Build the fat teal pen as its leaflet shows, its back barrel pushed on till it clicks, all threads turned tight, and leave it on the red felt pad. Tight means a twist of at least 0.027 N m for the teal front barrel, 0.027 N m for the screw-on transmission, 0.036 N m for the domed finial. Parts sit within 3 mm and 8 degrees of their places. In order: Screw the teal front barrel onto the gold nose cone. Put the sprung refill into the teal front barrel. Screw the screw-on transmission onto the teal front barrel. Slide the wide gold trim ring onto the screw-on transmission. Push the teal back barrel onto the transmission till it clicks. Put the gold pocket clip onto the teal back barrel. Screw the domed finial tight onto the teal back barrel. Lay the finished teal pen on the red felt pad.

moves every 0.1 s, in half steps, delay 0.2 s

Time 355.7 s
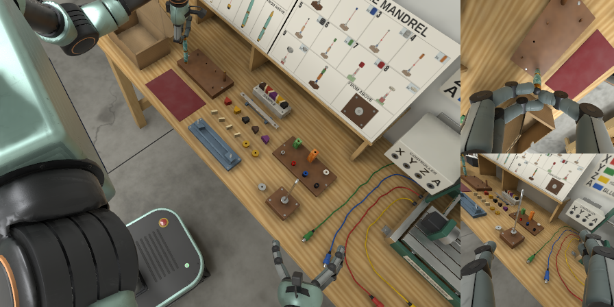C564 R554684279534536587590462480126t500425646i512574647m488574647e485615188 L470697456497600503451501413000t500510631i512488632m488502627e411643404

L504500502496614504500
L504500502496616504500
L504500500498608502500
L502494500498568502500
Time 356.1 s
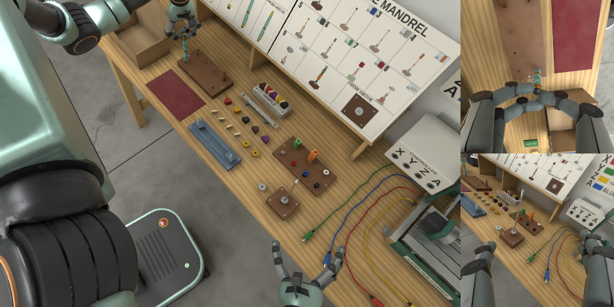C564 R554684279534536587590462480126t500425646i512574647m488574647e485615188 L471697457497600503405498468000t500510631i512488632m488502627e412643404

L498490498500518500500
L496490500502458498500
L492494497502412496500
L492496497502392496500
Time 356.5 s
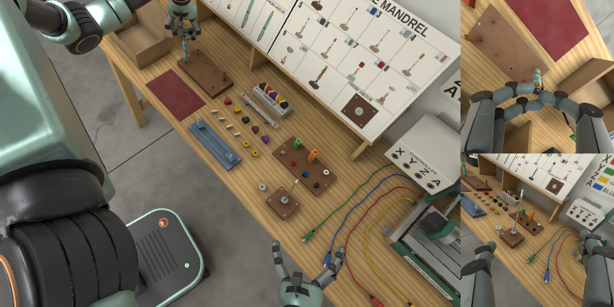C564 R554684279534536587590462480126t500425646i512574647m488574647e485615188 L472696457497600503400497502000t500510631i512488632m488502627e412643404

L492498497502386496500
L494498498502386496500
L494498496502386496500
L494498494504386496500
